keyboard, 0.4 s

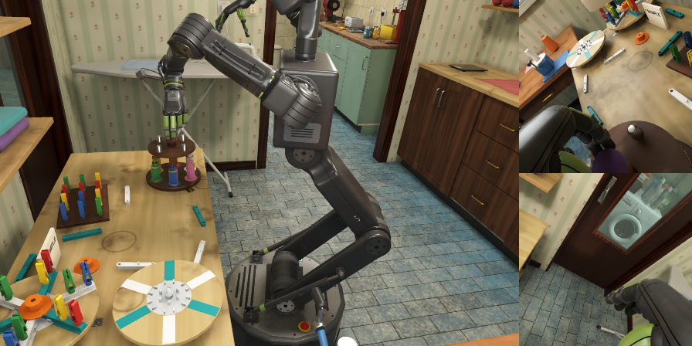R -94 230 1550, 0 100 0, -100 0 6, 96, tips 15 -12 123, 21 106 124, 4 106 125, -13 107 122, -28 104 102. L -264 487 1118, 0 100 -1, -19 1 98, 37, tips 16 -20 124, 24 -72 125, 6 -72 125, -10 -40 61, -21 -40 55. Base. Camera 1437, 3 49 87, 100 -5 0

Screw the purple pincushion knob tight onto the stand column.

L> a1 e42 x14 ring 0 0 -3 little 0 -1 -2
